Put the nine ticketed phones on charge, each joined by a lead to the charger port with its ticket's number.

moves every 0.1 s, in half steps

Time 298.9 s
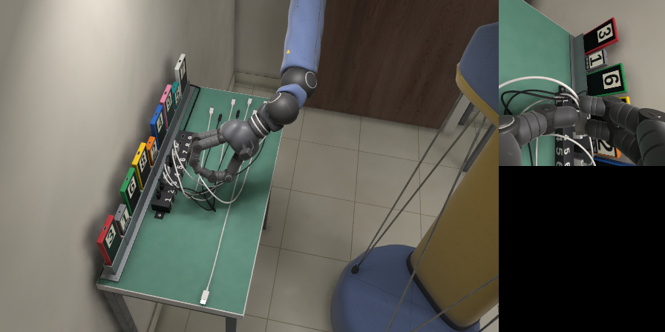C553 R474737429421553470439427530004t500484659i515506660m485514661e548652561

R489510582441542500500
R491510582442540502500
R491510582440540502500e535512518
R491512582440542502500e530514514
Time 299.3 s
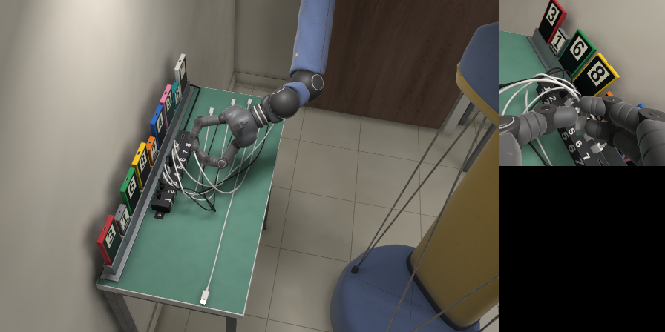C553 R472739446413541473454450573004t500484659i515506660m485514661e557653566

R490512580442542502500e527518509
R491512582442542502500e529520506
R490512580442542504500e527524503
R487514568448540507500
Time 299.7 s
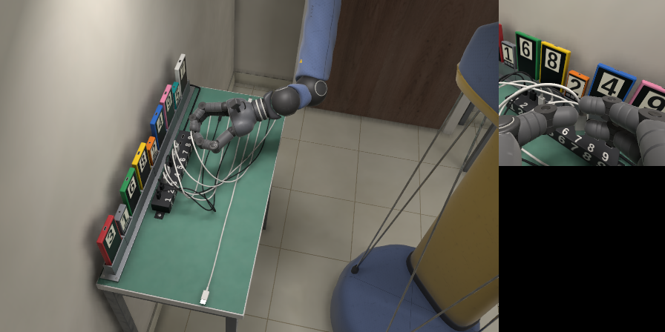C553 R469742463406531484479487597004t500484659i515505660m485514661e562656568

R480522551461542511500
R478528529476542517500
R475534509489540522500
R476532499497536523500
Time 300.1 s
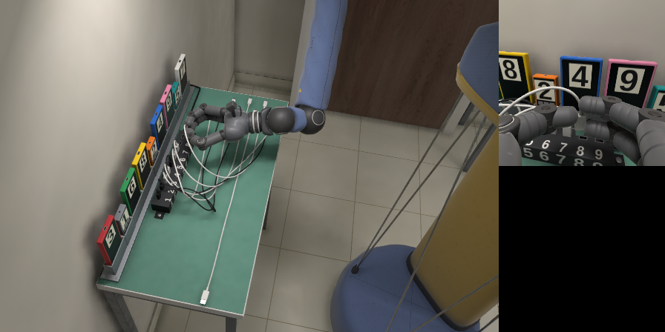C553 R463748470402518506507502600004t500484659i515505660m485514661e567674558

R479528497500532518500e532614403
R486520498500526514500e534588425
R494514499501518508500e533564447
R498504498501510506500e522538469
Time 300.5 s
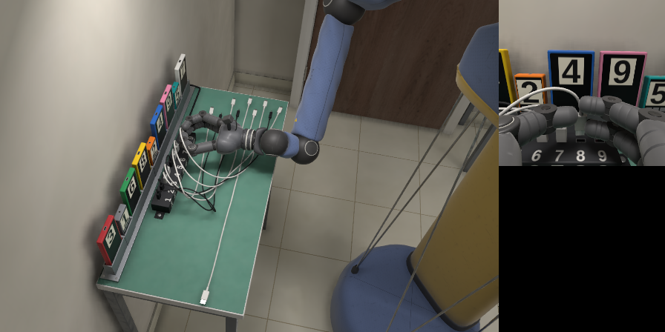C553 R460751471403510520521504598004t500484659i515505660m485514661e573692543

hold
hold
R501498496
hold
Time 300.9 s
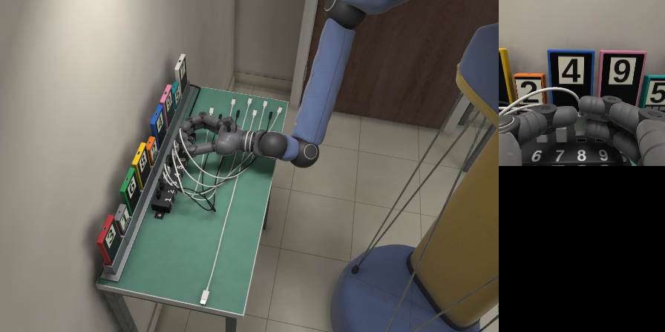C553 R460752470403509522522504597004t500484659i515505660m485514661e575695541

hold
R500502500501502496500e508502499
R498510502503502494500e516508498
R500510502503502494500e518512496
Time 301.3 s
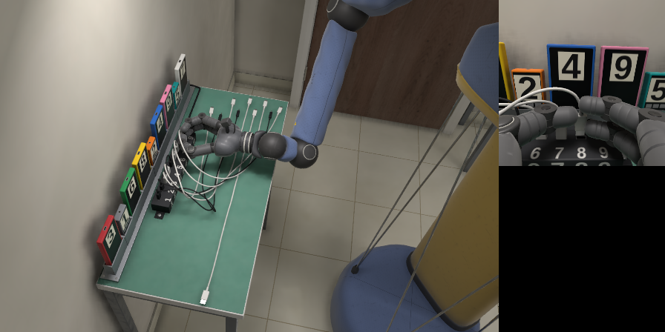C553 R460754471403512523524502597004t500484659i515505660m485514661e576696540

R500508502e518512498
R500504500502502498500e518510498
Re518508498
hold
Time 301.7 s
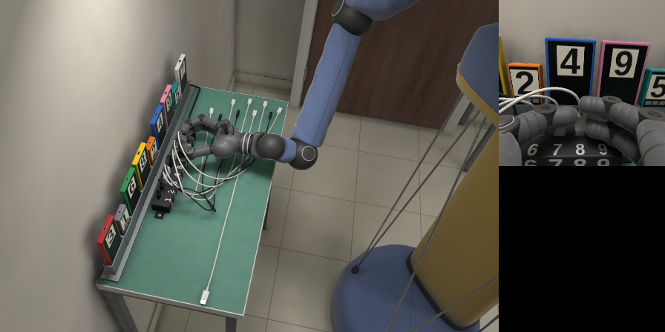C553 R459755471404513524525501597004t500484659i515505660m485514661e580698539

R502496500500500500500
hold
hold
R500500498e508504499
R498504498e516510496
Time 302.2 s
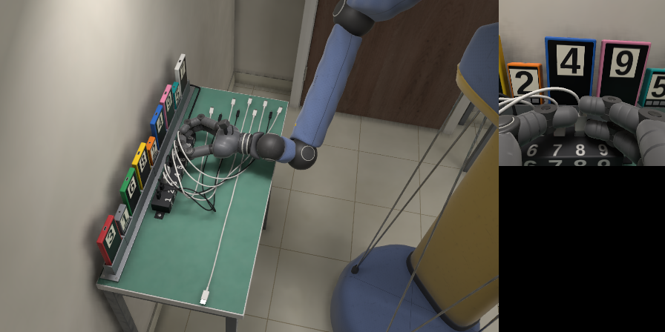C553 R459755471404513524525501597004t500484659i515505660m485514661e581699539

R500504500e520512495
R502504500e520510497
R502504500e520510497
R502504500e520510497
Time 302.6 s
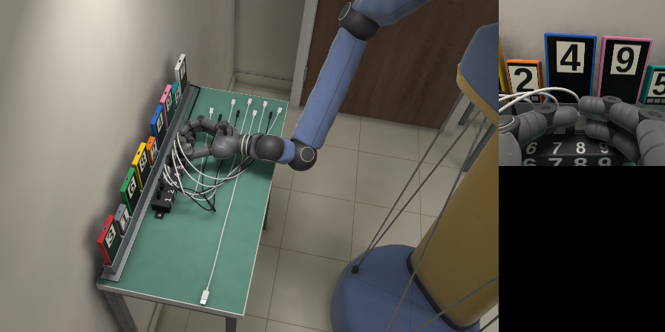C553 R459756471404513524525501597003t500484659i515505660m485514661e586701537

hold
hold
hold
Rt500510495i500492496m500492496
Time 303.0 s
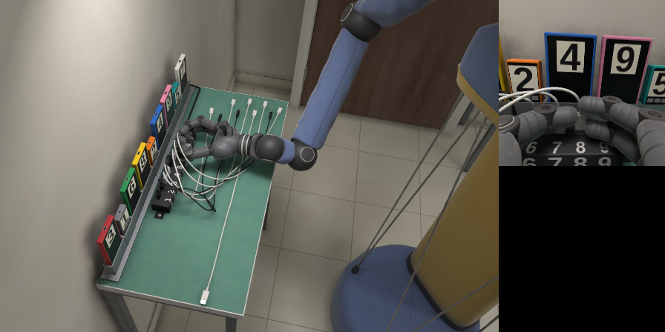C553 R459757471404513524525501597003t500484659i515505660m485514661e587702537

R502502500t500514492i500489494m500488494
R502504500500498500500e508502501
R502508500502498498500e516504502
R502510502504498497500i500489493m500487493e520506501
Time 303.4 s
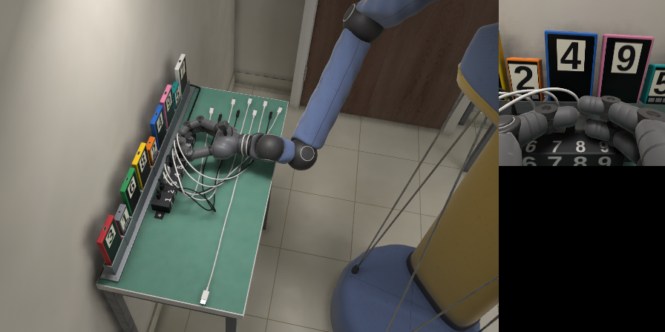C553 R458757471404514523524500597002t500485659i515505660m485514661e589703537

R504514501504496497500t500514491e518506502
R504516501t500514492e513502504
R502518502504496497500
R500514502
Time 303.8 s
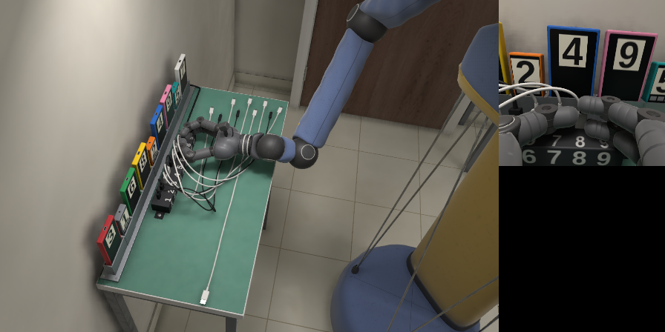C553 R459758471403514521521498598002t500485659i515504660m485514661e591703538

R502516502504496497500
R502518502
hold
hold
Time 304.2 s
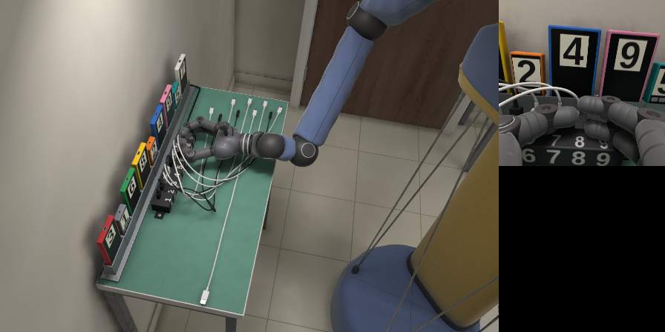C553 R459758471403514520520498598002t500485659i515504660m485514661e591702539

R502510502
R502504502
R502498502
R502492502
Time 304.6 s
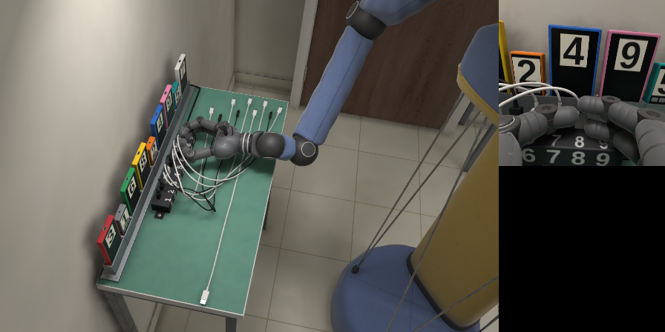C553 R459758471403515520519498598002t500485659i515504660m485514661e591702540

R502490502
hold
hold
R502498500t500515491
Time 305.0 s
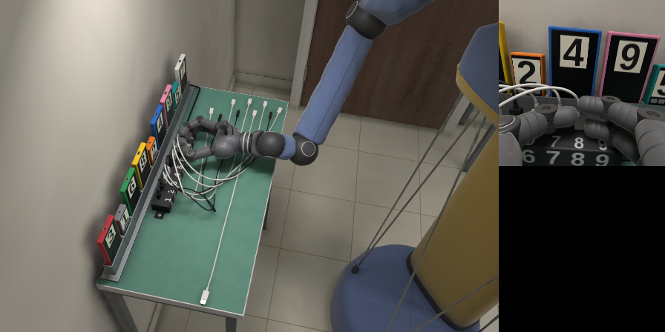C553 R459758471403515520519497598002t500484660i515504660m485514661e591702540

R502506500
R504504499i500489493m500487493
R502500500
R502498500t500510493i500495495m500492495
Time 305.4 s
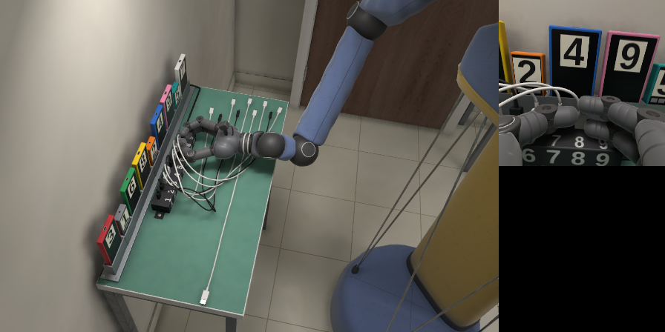C553 R459758471403515520520497598002t500484659i515504660m485514661e591702539

Rt500502497i500506498m500499497
Rt500496500i500514500m500505499
Rt500494500i500514500m500506499
hold
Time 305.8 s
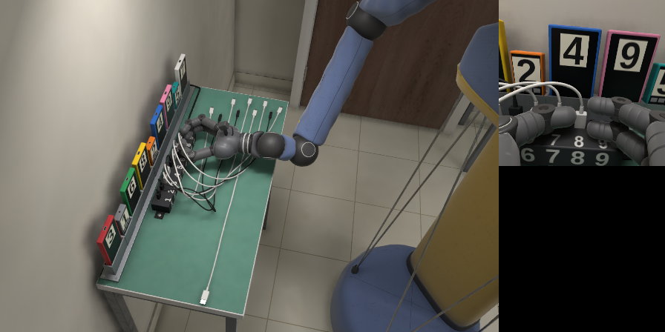C553 R459758471403515520520497598015t500481658i515518660m485518660e592702539

Rt500495500i500504500
hold
Rm500500501
hold
Rt500500501
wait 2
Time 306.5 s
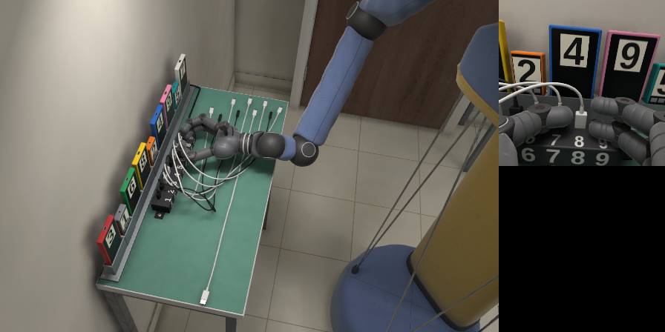C553 R459758471403515520520497598020t500478659i515520660m485520660e592702539

R512494496t500501501
R520490495e520506499
R526488495t500501500
R528486496500498500500
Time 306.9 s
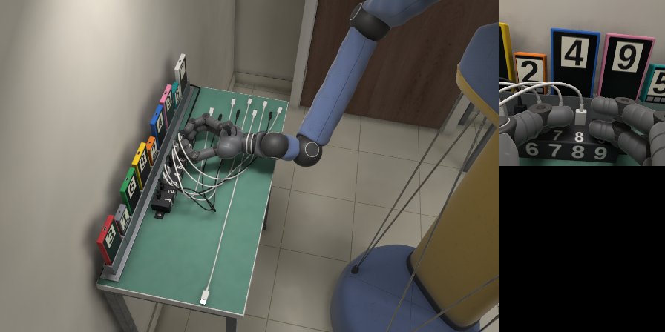C553 R462757470403515520520497598019t500478659i515520660m485520660e595703539

R538470497499482492500e527460567
R550452495496464482500e538416620
R551440487501454480500e534392637
R545444472514452480500e519394614
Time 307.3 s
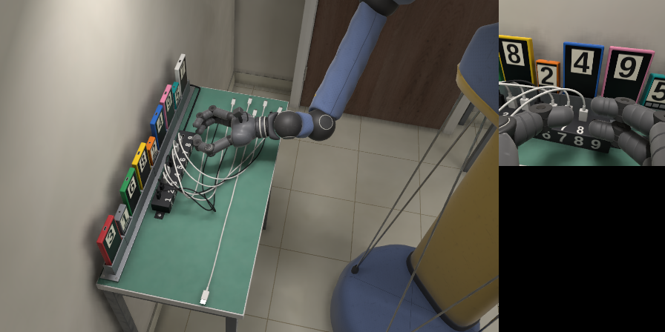C553 R470750468403525501500497600019t500479659i515520660m485520660e602690558

R527456442533452488500e499428569
R507466416550454493500e468456530
R495472400560454498500e439472508
R491472398564454500500e424472502
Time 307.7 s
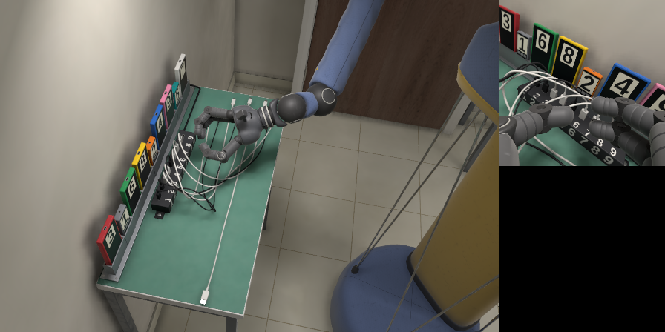C553 R473743453408535480468467589019t500479659i515520660m485520660e597681565

R493472400564454500500e419474495
R495470402564456500500e416476489
R497470402564456500500
R495472400564454500500
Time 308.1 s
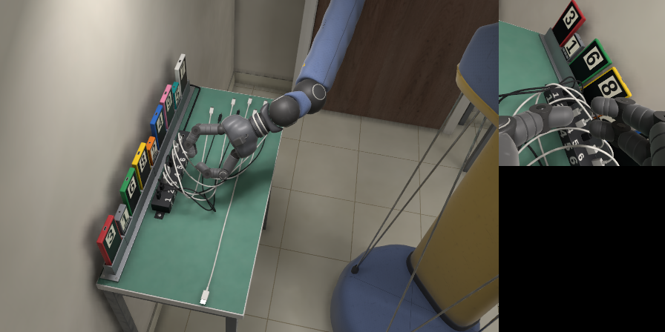C553 R472738432416547472446434552019t500479659i515520660m485520660e582679561

R498476405563454500500
R501480413561454504500
R509486428558450509500
R516492441554446513500e440466492
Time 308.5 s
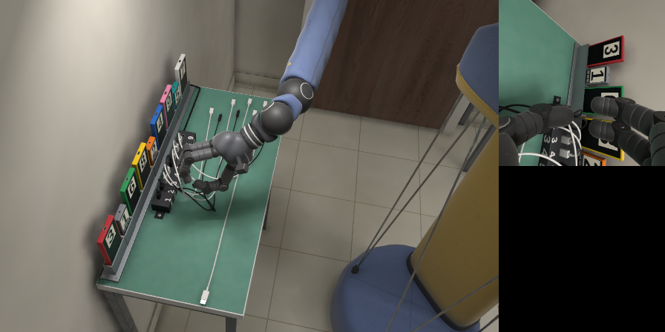C553 R471735415424557469440420500019t500479659i515520660m485520660e567679554

R520498451550444516500e447460499
R520498453549444518500e451466494
R522500451548444516500
R521500449550444516500
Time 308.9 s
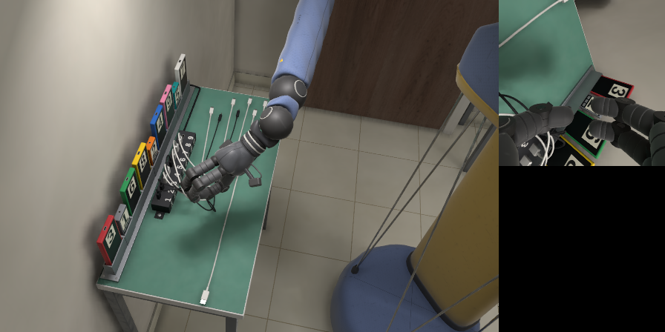C553 R475735404431561462460423450019t500479659i515520660m485520660e557673551

R520498451550444516500
R520498451551444518500
R522498451551444518500
R522498451549444518500
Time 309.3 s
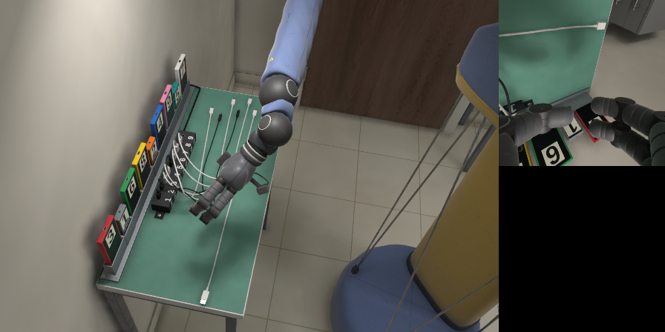C553 R479736394438568460496447416019t500479659i515520660m485520660e547671545

R518498455547446520500
R517500461546446526500e455482466
R515500464546446528500e456478472
R516498466544446530500
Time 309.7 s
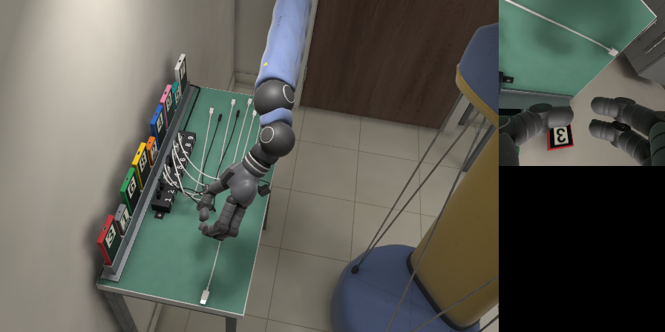C553 R482736386441571460537480409019t500479659i515520660m485520660e537668537

R515498464544446530500
R516500466544446530500
R516498466544446530500
R516500466544446530500
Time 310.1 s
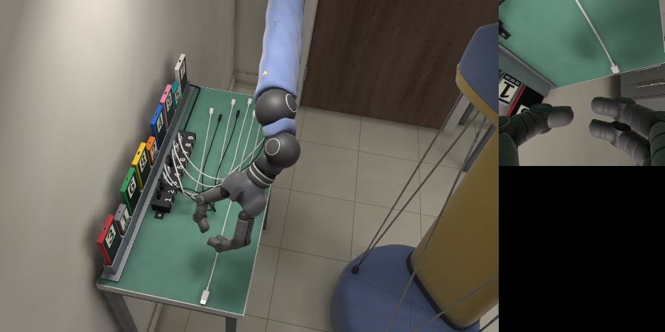C553 R485737379441571460570519431019t500479659i515520660m485520660e530665531

R516500466544446530500
R516500466544446528500e457474461
R512504470534462514500e460478457
R503510477522482495500e467490450
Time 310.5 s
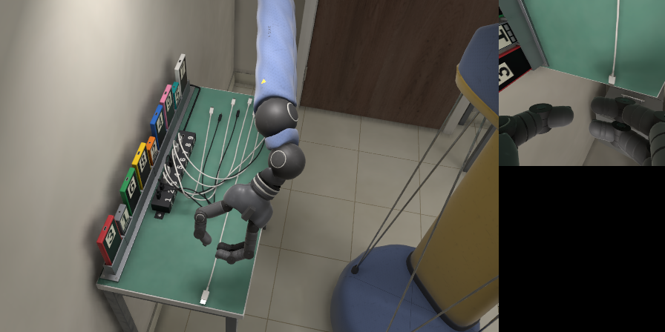C553 R487737373442571460581547466019t500479659i515520660m485520660e521660522

R498514484516496482500e471498445
R494516487515500480500e468496438
R496518484515502478500e462490426
R491526479520502469500e451482402
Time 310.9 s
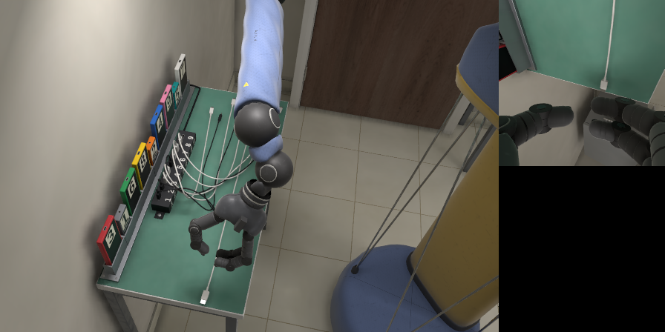C553 R486742369453582467588541475019t500479659i515520660m485520660e515659510

R488532473527502460500e449484376
R488536467532502455500e445470356
R487542465536502451500e441450342
R488536467532502455500e448442350
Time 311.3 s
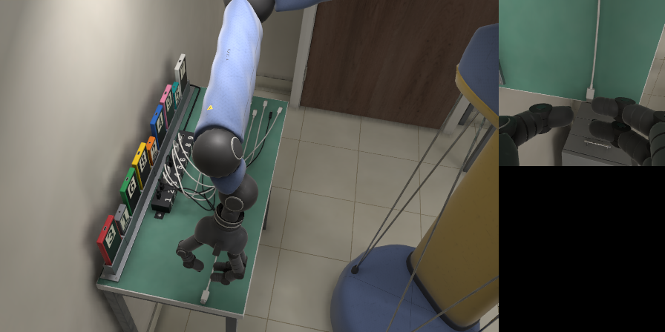C553 R483751364479597484597518481019t500479659i515520660m485520660e504653484

R491528475528502464500e463446372
R496518482521502475500e477460404
R498510488514502482500e487474433
Re493486465
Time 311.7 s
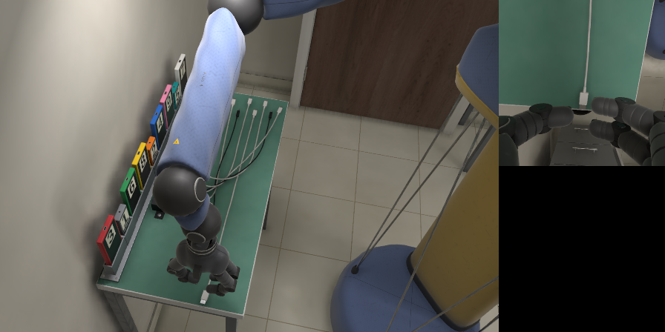C553 R482756360499600499598501481019t500479659i515520660m485520660e498644464

hold
hold
R502498498
hold
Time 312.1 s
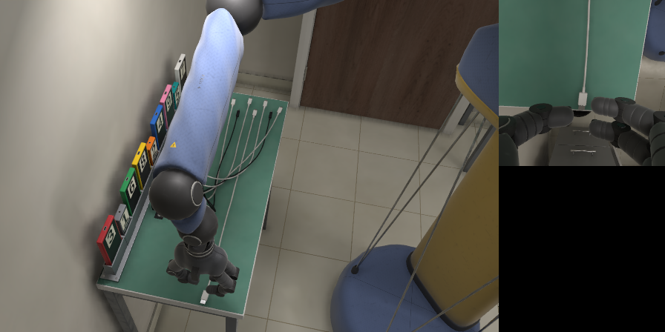C553 R482756360500600500598500481019t500479659i515520660m485520660e497643462

R504504499
R504514501500502500500e497494496
R507528505e495490493
R505536507500504500500e499498494
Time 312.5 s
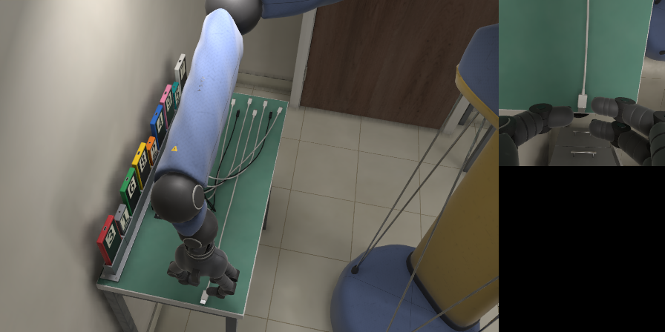C553 R482760361500600500598500480019t500479659i515520660m485520660e497642462

R507542509
R508544511500504500500
R507538507
R504530503
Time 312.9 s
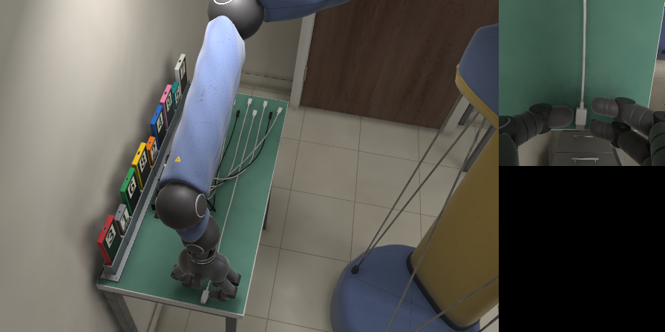C553 R483769363501600500598499478019t500479659i515520660m485520660e498646462

R502522500
R502516498
R502508498
hold
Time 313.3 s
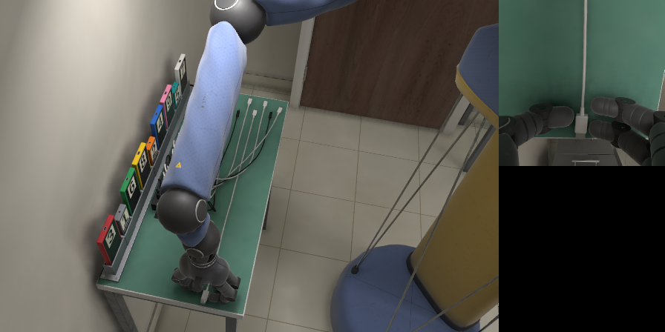C553 R483773362500600500597500478018t500479658i515520660m485520660e499648461

hold
R502498500
R502496502
R502496502500502500500
R503496504
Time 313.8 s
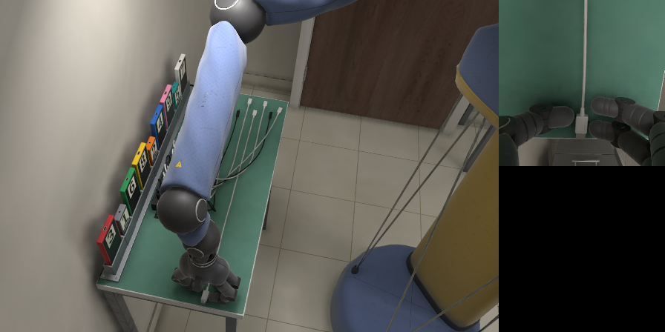C553 R483773363500600500597500477018t500479659i515520660m485520660e499648462

R504500501
R504502501
R504502499t500501500
hold
hold
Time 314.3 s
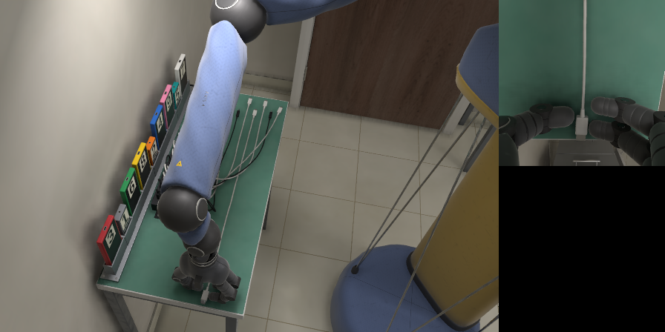C553 R483773363500600500597500477018t500480658i515520660m485519660e499648462

Rt500504500i500495500m500495500
hold
Rt500504500i500495500m500495500
Rt500498500i500495500m500500501
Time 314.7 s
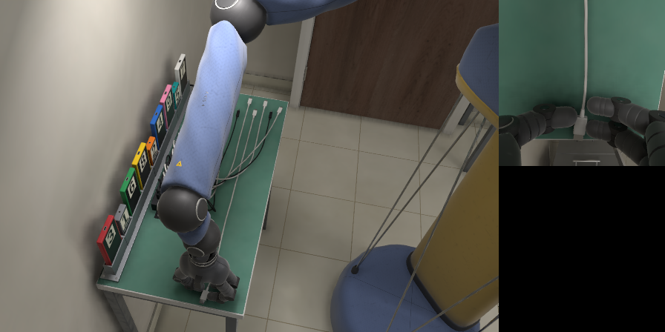C553 R483773363500600500597500477010t500483658i515515660m485516660e499648462

Ri500495500m500501500
R502502500i500495500
Rt500499501i500495500
Rt500500501i500501501
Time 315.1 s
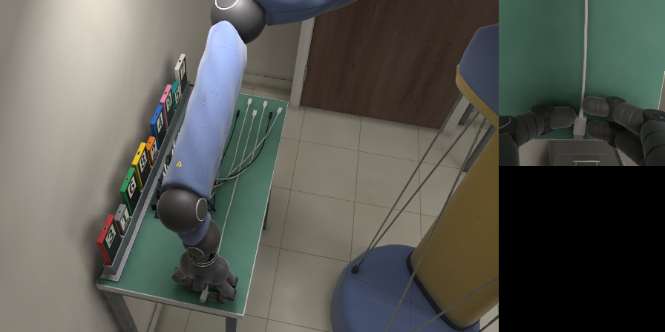C553 R483773363500600500597500477009t500481658i515509659m485516659e499648462

Rt500502500i500500499m500498500
Rt500505499i500498499m500496499
Rt500505498m500495498
Ri500497499
Rt500504499
Ri500497499
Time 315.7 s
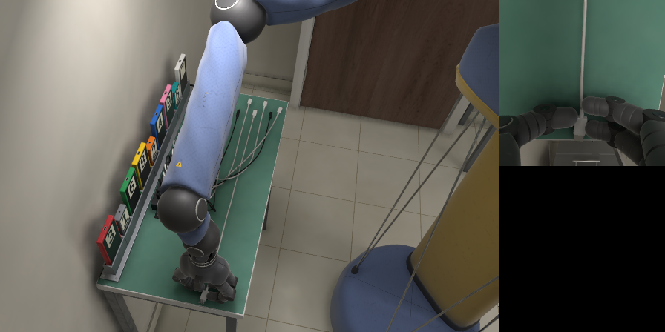C553 R483773363500600500597500477006t500484657i515509659m485515659e499648462

R504496499
R504488499m500495499
R502480500m500496499
R502474500t500502499i500498499m500497499
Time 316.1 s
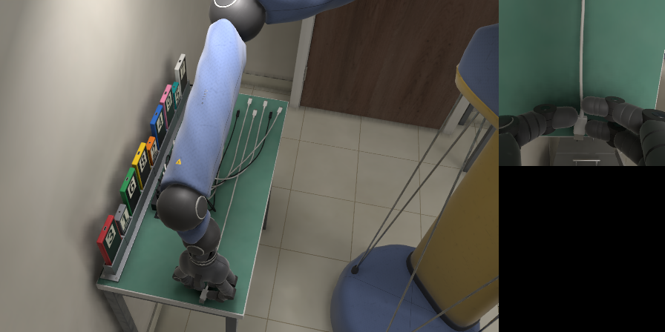C553 R483771363500600500597500477006t500484658i515509659m485515660e499647462

R504472499m500497499
R502470498
R502472498
R502478498
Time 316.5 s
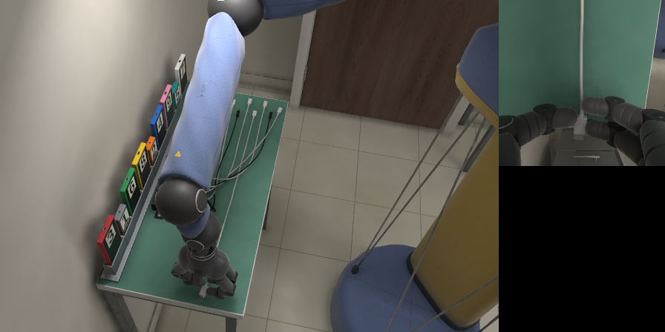C553 R483765363500600500597500477006t500483658i515509659m485515660e498645463

R504488499
hold
hold
hold
R503478504e490474499
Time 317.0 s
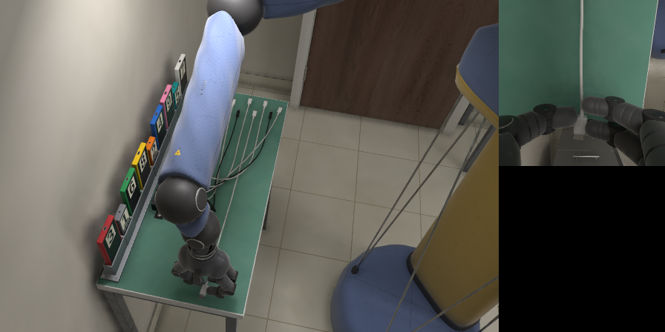C553 R483765363500600500597500477006t500483658i515509659m485515660e498644463

R505458507499500504500e481452511
R508438515488500518500e483452557
R515436524478500533500e494470606
R518436530466500549500e508484638
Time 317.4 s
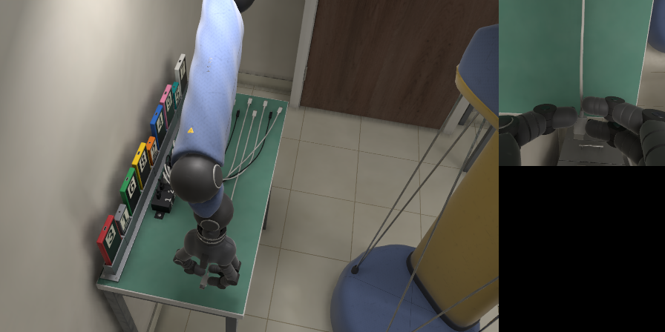C553 R484754366488599492597510477006t500483658i515509659m485515660e495635475

R522440529461500554500t500503499e523500646
R521452523466500547500t500504498m500496498
R516464516475500538500i500497499m500495498
R511472509478500531500t500505498e536526590
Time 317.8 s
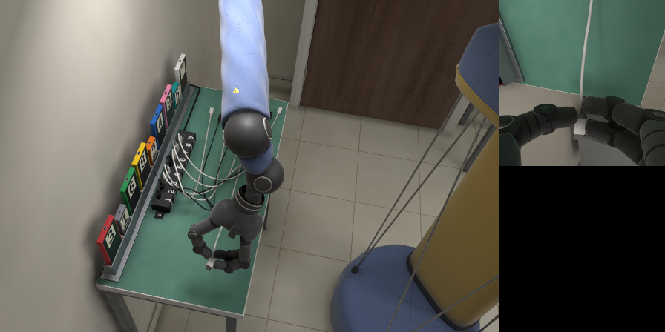C553 R487744370457586472589535472006t500484658i515509660m485515660e499636498

R511474509477500527500i500496498e545534597
R507476521472512520500m500494498e548530601
R502478530465528509500t500506497e544522589
R495486535459540493500i500496498e540516575
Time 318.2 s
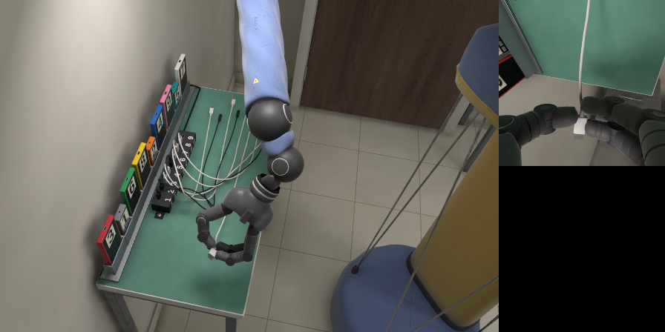C553 R488739374444574462581539456005t500484658i515508660m485515661e508642515

R490492534457548481500e537516566
R488496532456550475500e536516558
R488496532456550473500e537516554
R488498534458552471500e535514552
